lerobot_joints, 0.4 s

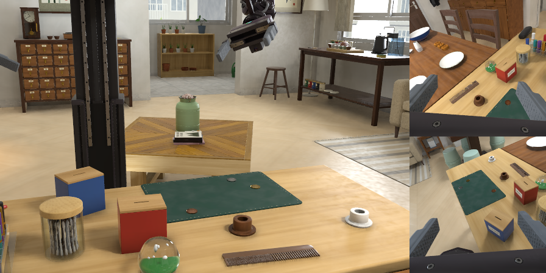R joints -1 70 -30 108 -42 32 -146, 364 -163 297, 9 90 -43, 97 -17 -16, 110. L joints 8 105 -92 120 56 19 -135, 337 367 347, 83 -44 -34, -54 -77 -34, 110. Torso joints 931. Base. Camera 1355 104 419, -95 16 -26, 17 99 1
{"right_j1.pos": -1.3, "right_j2.pos": 70.2, "right_j3.pos": -29.9, "right_j4.pos": 108.2, "right_j5.pos": -41.5, "right_j6.pos": 31.7, "right_j7.pos": -146.1, "right_grip.pos": 100, "left_j1.pos": 8.3, "left_j2.pos": 105.1, "left_j3.pos": -91.5, "left_j4.pos": 119.8, "left_j5.pos": 56.0, "left_j6.pos": 18.8, "left_j7.pos": -135.2, "left_grip.pos": 100, "t1.pos": 931.4, "forward.pos": 0.0, "left.pos": 0.0, "turn_left.pos": 0.0}

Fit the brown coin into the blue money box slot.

{"right_j1.pos": -1.6, "right_j2.pos": 70.2, "right_j3.pos": -29.8, "right_j4.pos": 109.2, "right_j5.pos": -41.2, "right_j6.pos": 30.8, "right_j7.pos": -145.7, "right_grip.pos": 100, "left_j1.pos": 8.2, "left_j2.pos": 105.0, "left_j3.pos": -92.0, "left_j4.pos": 118.8, "left_j5.pos": 56.8, "left_j6.pos": 19.4, "left_j7.pos": -134.4, "left_grip.pos": 100, "t1.pos": 931.4, "forward.pos": 29.5, "left.pos": -90.4, "turn_left.pos": -0.1}
